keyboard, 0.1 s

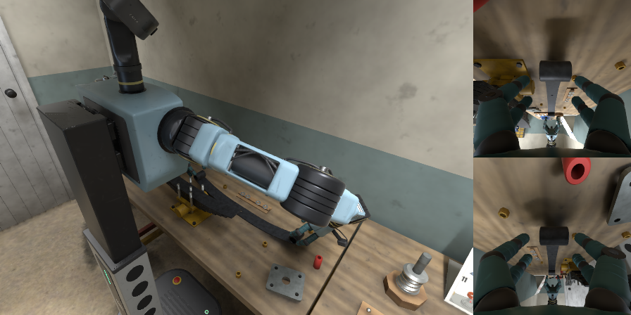R 238 647 574, -42 83 37, -66 0 -75, 66, tips 19 -41 131, 19 41 131, -19 41 131, -19 -41 131. L -164 643 929, 42 83 -37, 66 0 75, 66, tips 18 41 131, 19 -41 131, -19 -41 131, -19 41 131. Base. Camera 740, 1 52 85, 100 -2 0

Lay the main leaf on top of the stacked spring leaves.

R> a1 w1 x1 thumb 0 1 0 index 0 -3 0 middle 0 -3 0 ring 0 3 0 L> f1 w1 x1 thumb 0 -2 0 index 0 2 0 middle 0 2 0 ring 0 -2 0
